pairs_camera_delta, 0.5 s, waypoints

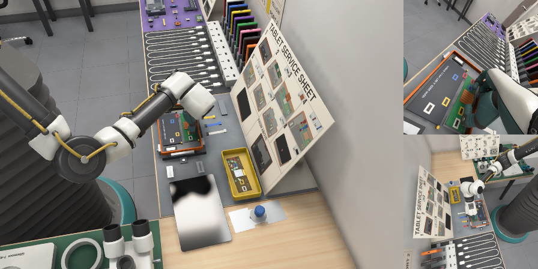R -39 -34 1013, 2 64 77, -19 -75 63, 21, tips 17 22 107, 17 72 108, 6 44 74, -10 40 66, -22 39 59. Base. Camera 1541, -2 -64 -77

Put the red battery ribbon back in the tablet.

position x=+48 y=-62 z=+32 rotation rx=+0.1 ry=+0.4 rz=+0.3 grip=-10 thumb thumb_x=+1 thumb_y=+5 thumb_z=+0 index index_x=+1 index_y=-10 index_z=+0 middle middle_x=+0 middle_y=+0 middle_z=+0 ring ring_x=+0 ring_y=+0 ring_z=+0 little little_x=+0 little_y=+0 little_z=+0
